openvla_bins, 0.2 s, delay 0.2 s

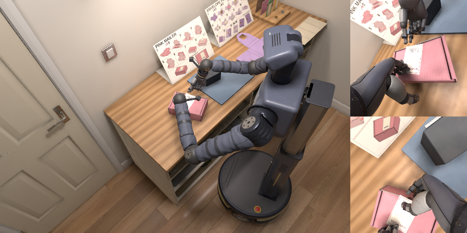R 96 -166 1664, -57 77 29, 36 -8 93, 13, tips 15 27 125, 15 66 126, 7 44 75, -10 41 66, -21 39 59. L 50 -40 1587, 11 65 75, 10 74 -66, 70, tips 15 -4 124, 21 -90 125, 4 -87 126, -13 -91 121, -27 -92 108. Base. Camera 2184, -11 -57 -82

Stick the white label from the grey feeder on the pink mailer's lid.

128 129 129 129 127 128 34 128 128 128 128 128 128 128 128 128 128 128 128 128 128 128 127 129 126 128 123 123 187 128 128 128 128 128 128 128 128 128 128 128 128 128 128 128 128 128 128
